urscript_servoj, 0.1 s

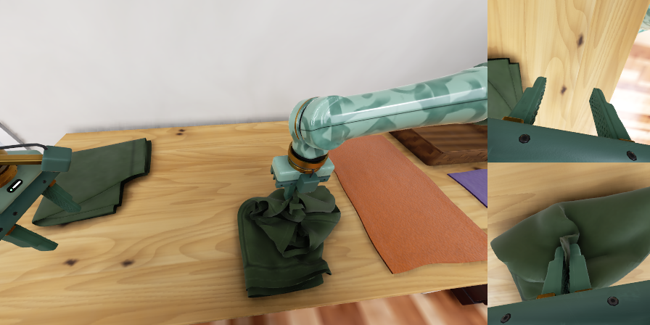R joints 124 40 -111 124 122 -88 103, 438 -146 875, 3 1 -100, 7 -100 -1, 5. L joints 131 73 -100 137 146 -117 12, 370 289 952, 0 1 -100, -100 3 0, 55. Torso joints 202. Base. Head -6 46. Camera 209 -8 1236, 69 -7 -72, -10 -100 0
servoj([2.1610, 0.6927, -1.9346, 2.1669, 2.1259, -1.5358, 1.7988]) # right
rq_move(244) # right
servoj([2.2877, 1.2800, -1.7389, 2.3955, 2.5417, -2.0479, 0.2017]) # left
rq_move(127) # left
set_torso([0.202])
set_base([0.000, 0.000, 0.0000])
set_head([-0.0993, 0.7988])

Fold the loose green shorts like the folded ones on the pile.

servoj([2.1477, 0.6676, -1.9158, 2.0615, 2.1304, -1.5446, 1.7291]) # right
rq_move(248) # right
servoj([2.2872, 1.2797, -1.7390, 2.3947, 2.5415, -2.0475, 0.2010]) # left
set_base([0.000, 0.000, 0.0002])
